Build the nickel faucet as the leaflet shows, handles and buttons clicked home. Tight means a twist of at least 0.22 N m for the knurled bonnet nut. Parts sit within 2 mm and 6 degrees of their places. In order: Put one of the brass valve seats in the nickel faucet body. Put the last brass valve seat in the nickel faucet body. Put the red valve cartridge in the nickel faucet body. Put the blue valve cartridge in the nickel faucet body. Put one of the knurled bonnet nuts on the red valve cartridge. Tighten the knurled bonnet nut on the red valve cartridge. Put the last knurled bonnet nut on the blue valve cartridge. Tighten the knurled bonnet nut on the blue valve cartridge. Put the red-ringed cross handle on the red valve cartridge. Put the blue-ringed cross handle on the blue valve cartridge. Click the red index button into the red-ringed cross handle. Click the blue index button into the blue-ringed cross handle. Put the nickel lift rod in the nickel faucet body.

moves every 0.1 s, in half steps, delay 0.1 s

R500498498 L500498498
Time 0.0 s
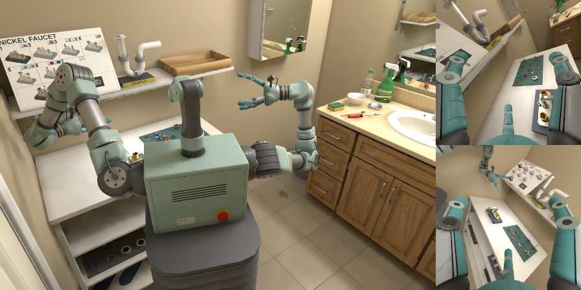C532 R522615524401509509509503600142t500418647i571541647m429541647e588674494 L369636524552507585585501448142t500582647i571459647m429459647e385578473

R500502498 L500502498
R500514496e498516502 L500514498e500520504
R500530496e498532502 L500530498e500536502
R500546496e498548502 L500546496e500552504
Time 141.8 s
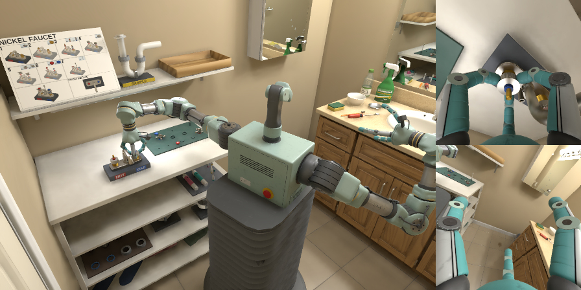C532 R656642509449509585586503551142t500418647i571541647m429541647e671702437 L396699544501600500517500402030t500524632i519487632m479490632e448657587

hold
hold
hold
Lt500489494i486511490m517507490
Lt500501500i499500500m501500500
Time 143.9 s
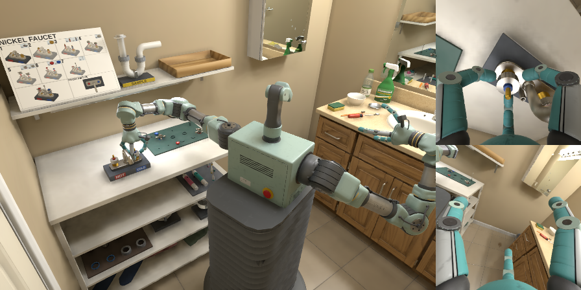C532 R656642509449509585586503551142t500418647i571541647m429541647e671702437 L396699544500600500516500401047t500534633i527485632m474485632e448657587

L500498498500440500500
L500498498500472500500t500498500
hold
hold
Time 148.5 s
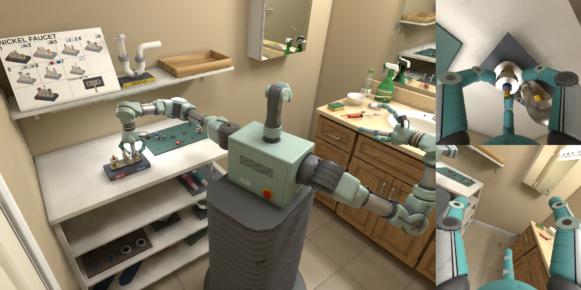C532 R656642509449509585586503551142t500418647i571541647m429541647e671702438 L396699544500600500529500404047t500533633i526484633m473485632e448657587

L500498500500472500500
hold
hold
L500498496500500500500
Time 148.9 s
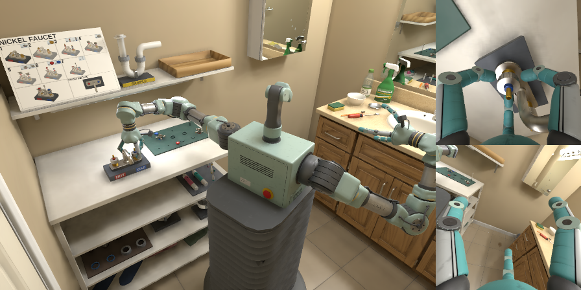C532 R656642509449509585586503551142t500418647i571541647m429541647e671702437 L396699544500600500559500419045t500531633i526484633m473485632e448656587

Lt500497499i497502500m504501500
Li496503500m504502500
Lt500497500i496503500m504502500
Lt500494500i496503500m504502500
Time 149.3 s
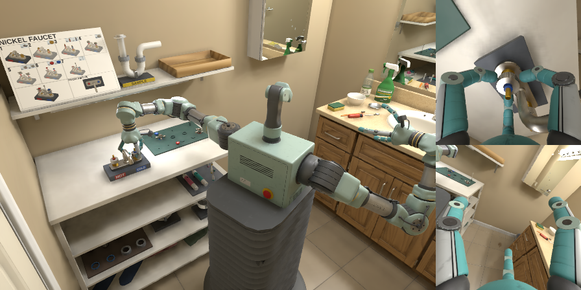C532 R656642509449509585586503551142t500418647i571541647m429541647e671702437 L396699544500600500559500419039t500528632i524486633m477487632e448656587

Li496503500m504502500
Lt500496500i500500499m504502500
Lt500498498i494503497m504503498
Lt500490494i483509489m515509490
L500498498500506500500t500485490i477513483m520512484
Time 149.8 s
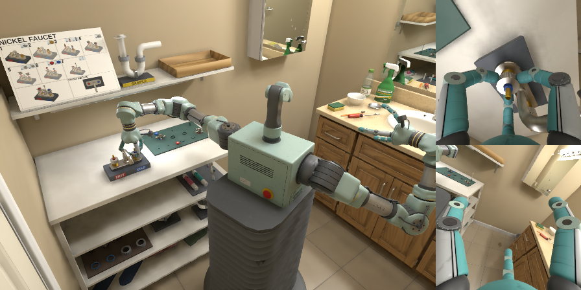C532 R656642509449509585586503551142t500418647i571541647m429541647e671702437 L396699544500600500559500419032t500524632i522488632m480488632e448656587

L500496498500532500500t500486491i479512484m519511485
L500496498502564500500t500484490i477513482m522512483
L498496496502586500500t500482488i476516479m525513479
L498496496502588500500t500480486i476518477m529512476
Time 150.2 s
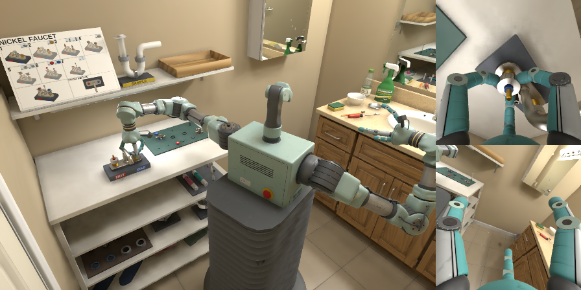C532 R656642509449509585586503551142t500418647i571541647m429541647e671702437 L397699544501600500538500407031t500524632i517486632m477492632e448656588

L496496496500562500500i478520477
L494496496500532500500i480521477m533509475
Li481522477m533508474
hold
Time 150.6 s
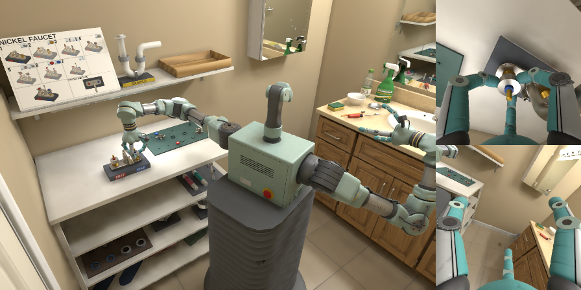C532 R656642509449509585586503551142t500418647i571541647m429541647e671702437 L397699544501600500506500400031t500523632i515484632m476493632e448657588

Li481524476m533507474
hold
Li481525476m534506474
Lt500484490i482520482m528508480
Lt500494497i494507496m510503496
Lt500501500i500499500m499500500
Lt500502500i502499500m498499500
Lt500504500i503499500m497498500
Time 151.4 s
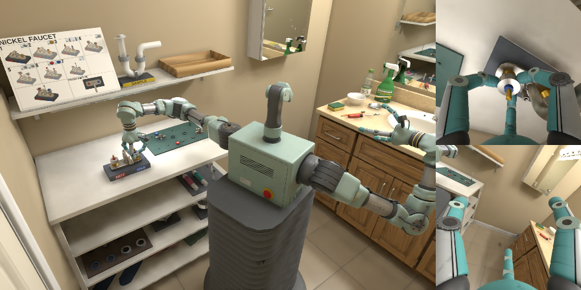C532 R656642509449509585586503551142t500418647i571541647m429541647e671702437 L397699544501600500505500400032t500524632i515483633m476494632e448657587

Lt500504500i503499500m496497500
Lt500507500i508499499m498495500
Li508502500m499494500
Lt500505500i506503500m501495500
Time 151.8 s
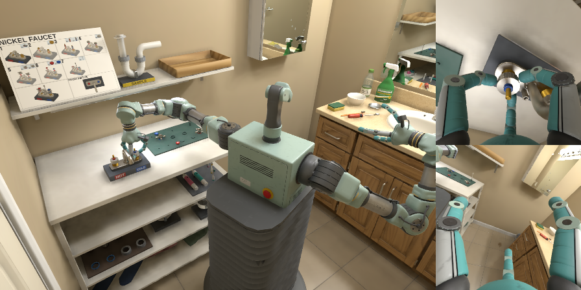C532 R656642509449509585586503551142t500418647i571541647m429541647e671702437 L396699544500600500504500400041t500528632i520481633m472491632e448657587

Lt500504500
Li501502500m501498500
hold
hold
L498474494t500497500i496503500m504502500
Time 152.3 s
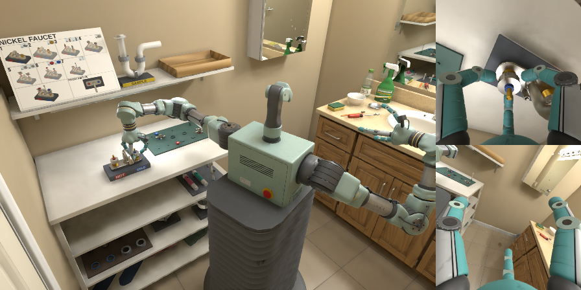C532 R656642509449509585586503551142t500418647i571541647m429541647e671702437 L396700545500600500504500400046t500532632i526485633m474485632e448657588

L500452496500502500500t500496500
L508428501502506508500
L523422513505512514500t500498500i498501499m502501499
L540434528507520524500t500494498i493504496m507504496e538496534
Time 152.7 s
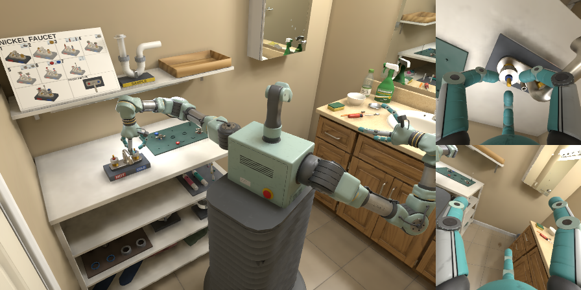C532 R656642509449509585586503551142t500418647i571541647m429541647e671702438 L397691545497600501503501400037t500528632i523487633m477487632e447656587

L553454543508524528500t500498500i499500500m501500500e557504547
L570476558508528530500t500498499i496502499m504502499e582508561
L583490571508528526500t500501501i503498502m497498502e605508570
L593500580507528520500t500501501
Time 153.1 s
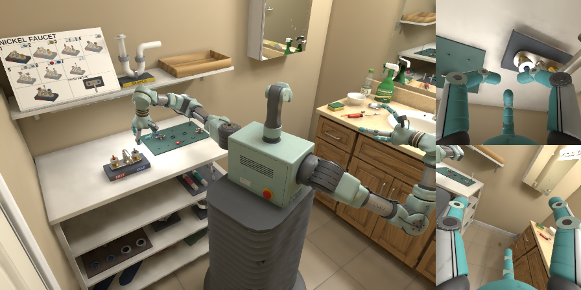C532 R656642509449509585586503551142t500418647i571541647m429541647e671702438 L405683552482598506489504401030t500525631i519489631m481489631e457656595

L595508582507526514500
Re502500500 L595514582506526508500e630504552
L593516582506524504500
L593514584506526502500
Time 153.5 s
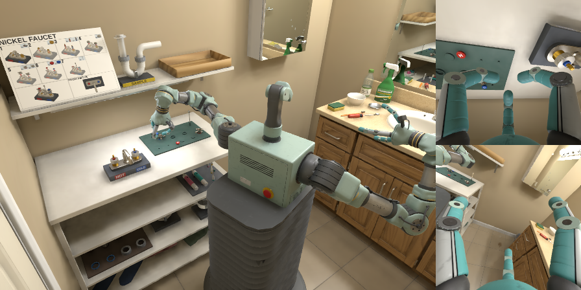C532 R656642509449509585586503551142t500418647i571541647m429541647e671702437 L424685570473595515469506405035t500525632i522487632m478487632e479658606

L591514584508526499500
L591514584508526498500
L589516585510526493500
L589514585511528491500
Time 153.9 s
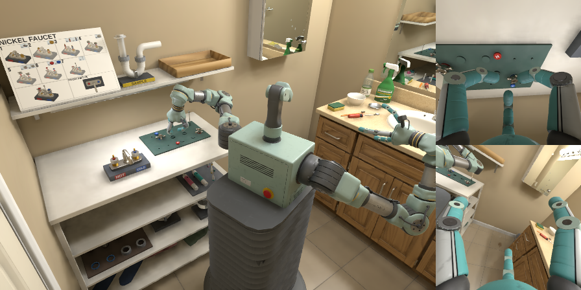C532 R656642509449509585586503551142t500418647i571541647m429541647e671701437 L442688586476594523454510412035t500525632i522487632m478487632e503659611

L589514585511530491500
L591514584512530495500
L591514584510532499500
L587520581508532507500e616538471
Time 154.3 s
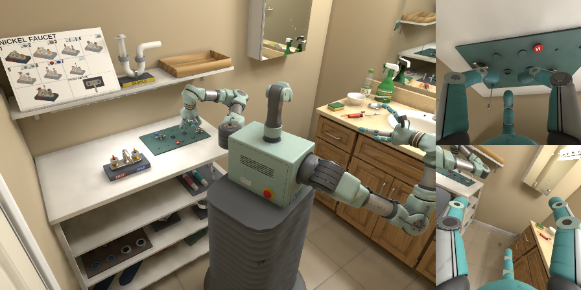C532 R656642509449509585586503551142t500418647i571541647m429541647e671701437 L459691603485593533439518423035t500525632i522487632m478487632e524657610

L577526575505532512500e604556467
L550536557501522512500
L522536539498512506500
L503528518
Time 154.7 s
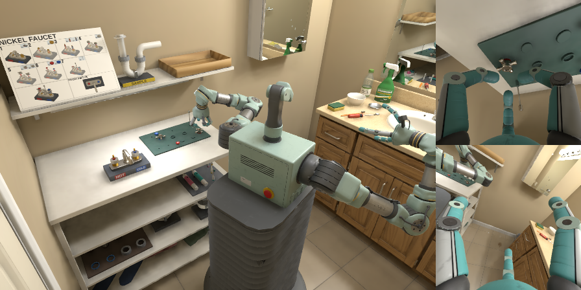C532 R657642509449509585586503551142t500418647i571541647m429541647e671701437 L472697616485591538426515435035t500525632i522487632m478487632e543665605

L497514508
hold
L498500500
hold
hold
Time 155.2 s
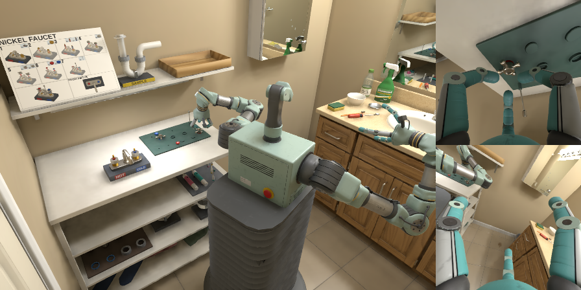C532 R656642509449509585586503551142t500418647i571541647m429541647e671701437 L472700618486592537425515435035t500525632i522487632m478487632e544669604

hold
hold
hold
L496498500
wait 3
L496502502496502498500
L494506504488504497500
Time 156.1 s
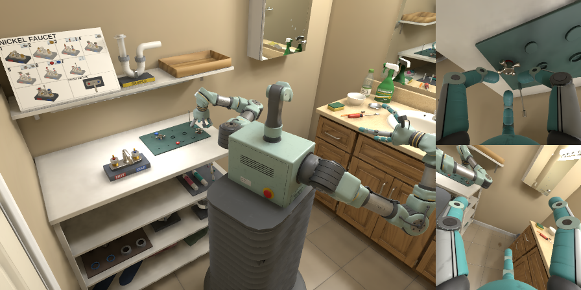C532 R656642509449509585586503551142t500418647i571541647m429541647e671701437 L471700618486592537425515435035t500525632i522487632m478487632e544669604

L493512510480506493500
L491518513473506492500
L491520517469506490500
L491520515465506488500
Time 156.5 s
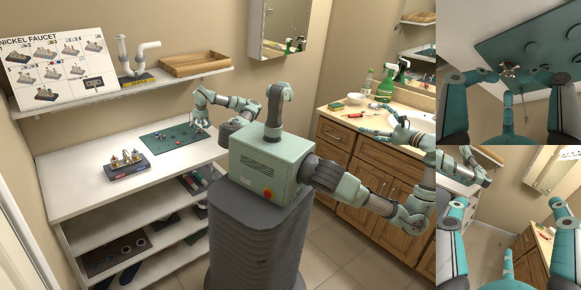C532 R656642509449509585586503551142t500418647i571541647m429541647e671701437 L471702619490596528424510436035t500525632i522487632m478487632e541669606

L493518512467508488500
L495518508471508490500
L496516504478506493500
L498516502486502495500
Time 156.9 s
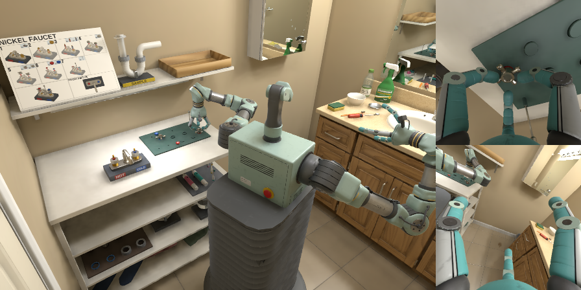C532 R656642509449509585586503551142t500418647i571541647m429541647e671701437 L470706621498600507421503439035t500525632i522487632m478487632e536668607

L498510500
L498504500498500498500
hold
hold
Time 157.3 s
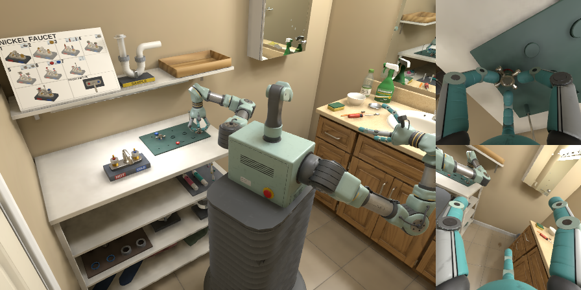C532 R656642509449509585586503551142t500418647i571541647m429541647e671701437 L469709622500600500421500439035t500525632i522487632m478487632e534669608

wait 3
Lt500494500i496502500m504502500
hold
Li496502500m504502500
Lt500497500i496503500m504503500
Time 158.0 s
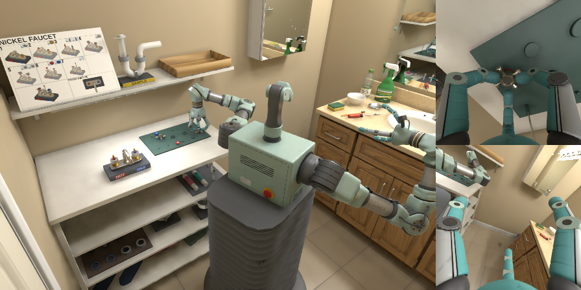C532 R656642509449509585586503551142t500418647i571541647m429541647e671701437 L469709622500600500420500439028t500521632i520489632m481488632e534669608

Li496503500m504503500
Lt500497500i496503500m504503500
L498500498t500502500i501500500m504502500
L498500498i501499500m504502501
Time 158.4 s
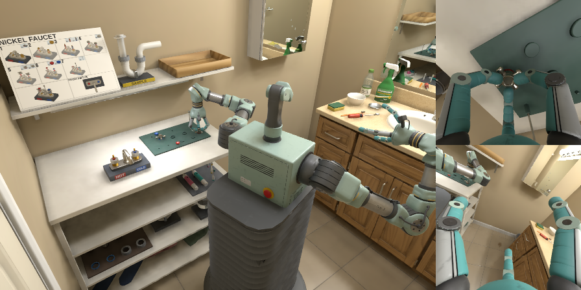C532 R656642509449509585586503551142t500418647i571541647m429541647e671701437 L470708622500600500420500439020t500518633i516491633m485492632e534669608

Lt500498499i496502498m502501499
Lt500495498i493504497m504502497
L496494494500498500500
L489482491504494502500
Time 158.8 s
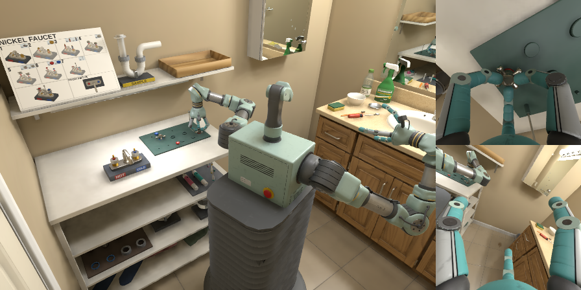C532 R656642509449509585586503551142t500418647i571541647m429541647e671701437 L469708622500600500420500439019t500519632i516491633m487493632e534669608

L479468479510486505500
L466458466519478509500i494504496m505502497
L453454453523472511500i493504495m505503496
L440452442523468513500t500495497i492504495m506503496
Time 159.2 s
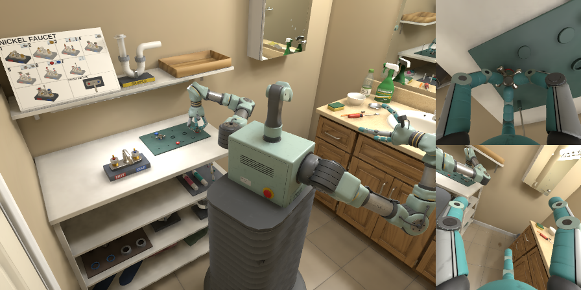C532 R656642509449509585586503551142t500418647i571541647m429541647e671701437 L467705620498600504424501435019t500518632i516491633m487492632e533667608

L430452432521464513500i491504494m507504495
L419456423519464511500t500494497i491505494
L413460417517466511500t500494496i490505493m508504494
L409464416513468511500t500493496i489506493m509505494
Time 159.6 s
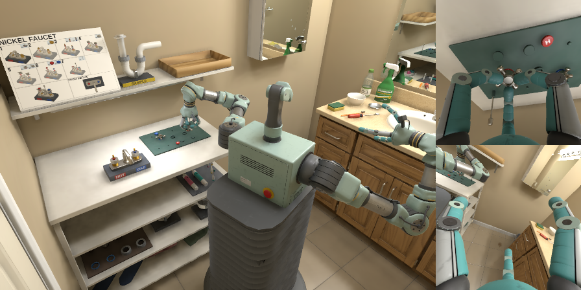C532 R656642509449509585586503551142t500418647i571541647m429541647e671701437 L454696607487597518441507420019t500518633i516491633m487493632e524663610

L407466416509468509500t500492495i488506492e400494506
L406468414507468510500m510506493
L406470414506470508500t500491495i487507491
L406468414506472506500t500491494i486507490m511506492
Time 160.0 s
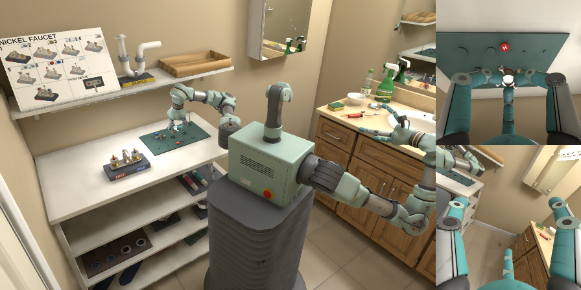C532 R656642509449509585586503551142t500418647i571541647m429541647e671702437 L437690592476595521458510410019t500518633i516491633m487492632e505661612

L406470414504472504500
L406470414502470502500t500490493i485507489m512507491
L406470414502470500500
L405468416502470498500
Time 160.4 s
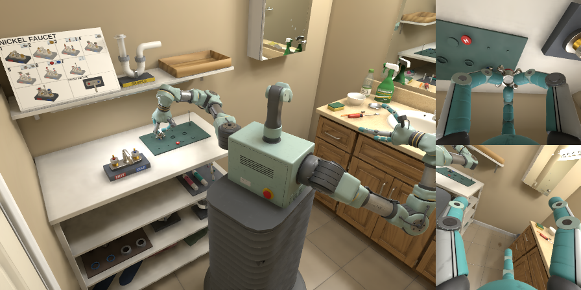C532 R656642509449509585586503551142t500418647i571541647m429541647e672702437 L419684576470594519475512404018t500518633i516491633m487492632e484656608

L404470414500472496500
L404470414498472494500
L406470414498470492500
L405470416497468490500
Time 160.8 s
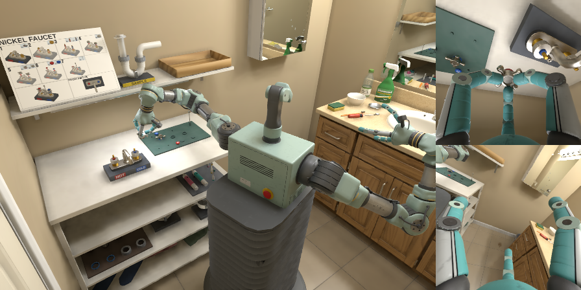C532 R656642509449509585586503551142t500418647i571541647m429541647e672702437 L402679560470594514494512401018t500518632i516491633m487492632e463651598

L419476427499472490500
L445486449499482492500
L470492470500490496500
L481494483500492498500
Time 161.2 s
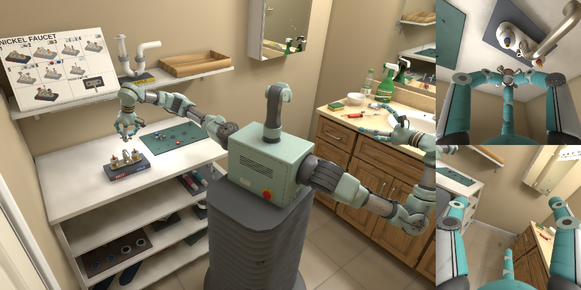C532 R656642509449509585586503551142t500418647i571541647m429541647e672702437 L387675547475596508512511401018t500518632i516491633m487492632e446651585

L483494483500492498500
L481494483500492496500
L481494481500494496500
L481496481500494496500i484507489
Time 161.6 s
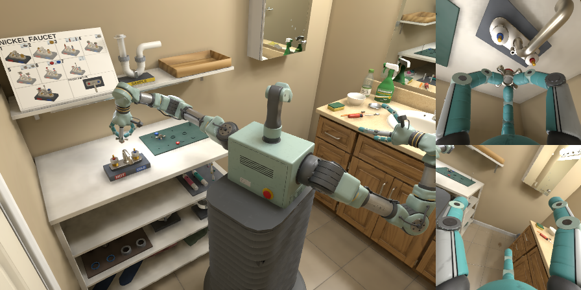C532 R656642509449509585586503551142t500418647i571541647m429541647e672702437 L384675545476597506516510402018t500518632i516491633m487492632e442652581

L483500481500494496500e474522470
Re500500500 L481498481500492496500e476514471
L481496479500492494500e478506469
Re500500500 L476494475499490492500e478492469
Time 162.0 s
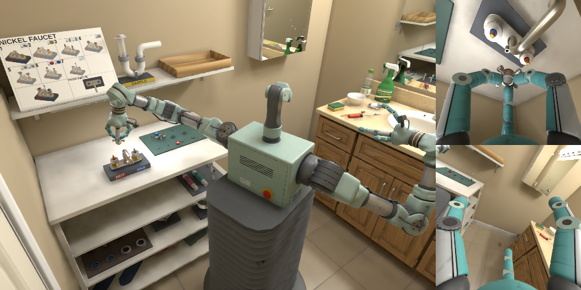C532 R656642509449509585586503551142t500418647i571541647m429541647e671701437 L380675541479598505521509403019t500518632i516491633m487492632e437656576

L474496472499486490500e476490463
L472496474501486490500e480484463
L472494474501486490500e480478463
L474498476499486490500
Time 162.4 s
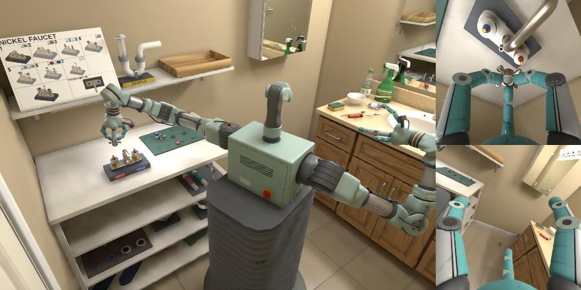C532 R656642509449509585586503551142t500418647i571541647m429541647e671702437 L377675538484599503528507404019t500518632i516491633m487492632e433655570

L472508474499484486500i483506489m511507492
L466516470499480480500
L468520472499482482500
L477522477499486486500
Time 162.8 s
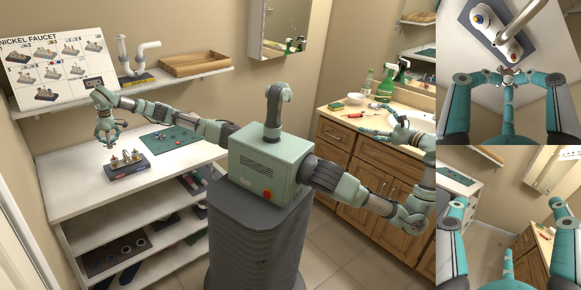C532 R656642509449509585586503551142t500418647i571541647m429541647e671702437 L372677533493600501538504408019t500518632i516490633m487492633e429651562

L487518487500492494500
L494514492500494496500
L498508496
L498506496
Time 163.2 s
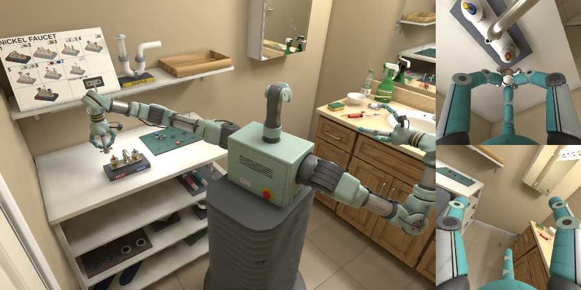C532 R656642509449509585586503551142t500418647i571541647m429541647e671702437 L368681530500600500545501411019t500518632i516490633m486492633e426651556

L500504496
L500502496
L500500498
hold
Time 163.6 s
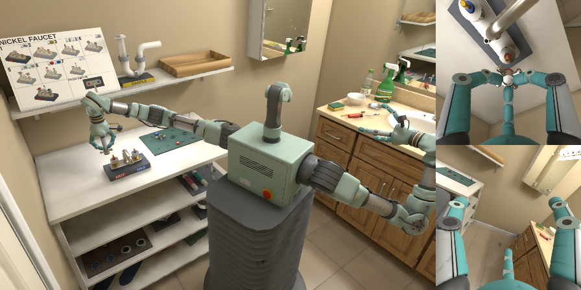C532 R656642509449509585586503551142t500418647i571541647m429541647e671702437 L368682530500600500545500411019t500518632i516490633m486492633e426652556

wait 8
Lt500491495i484507488m513507491
L502498496
hold
hold
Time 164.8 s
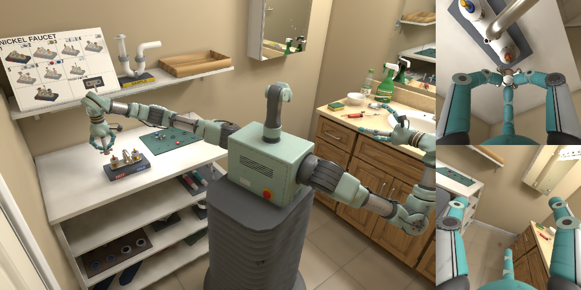C532 R656642509449509585586503551142t500418647i571541647m429541647e671702437 L368682530500600500545500411019t500518632i516490633m487492633e426652556

hold
L516498497498498500500
L532498498
L538502498498496500500
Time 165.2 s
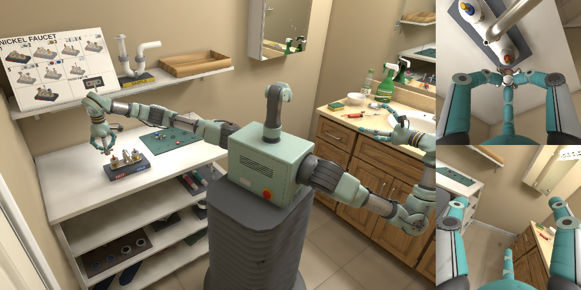C532 R656642509449509585586503551142t500418647i571541647m429541647e671702437 L369682530500600500545500411019t500518633i516490633m487492633e426652557

L532508498
L518514497
L506516498500500500500
L500520496
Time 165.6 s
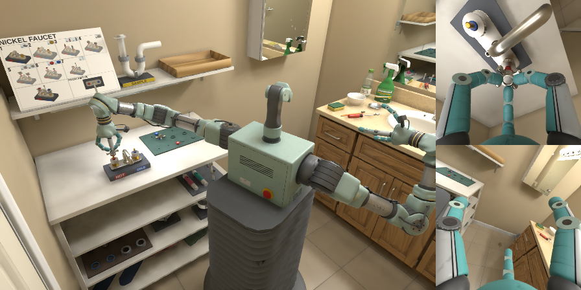C532 R656642509449509585586503551142t500418647i571541647m429541647e671702437 L375684530500600499547499412019t500518633i516490633m487492633e429655563

L500520496
L502514498
hold
hold
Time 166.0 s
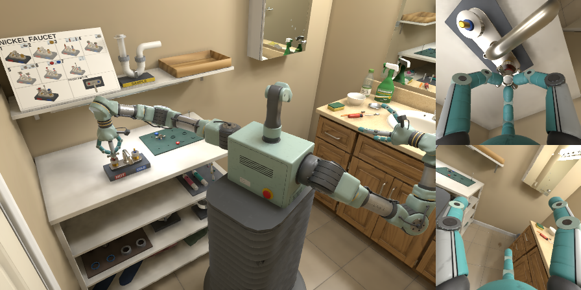C532 R656642509449509585586503551142t500418647i571541647m429541647e671702437 L375688530500600499547499412019t500517633i516490633m486492633e430656564

hold
L500504498t500486490i477511481m520511483
L500512498t500480484i472514471m526515473
L500516498i471515471m527515473
L500520498m527516472
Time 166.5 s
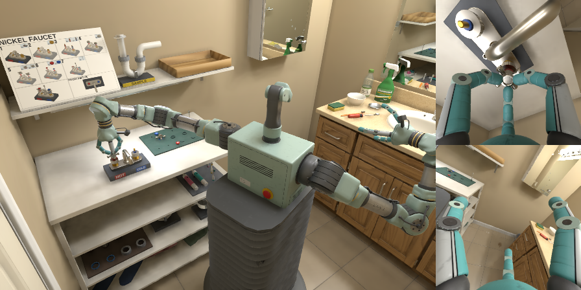C532 R656642509449509585586503551142t500418647i571541647m429541647e671702437 L375688530499600499547499412019t500517632i516490633m487492633e430657564

L500524498t500480484i472517472m526516473
L500528498
L500528498
L500528498
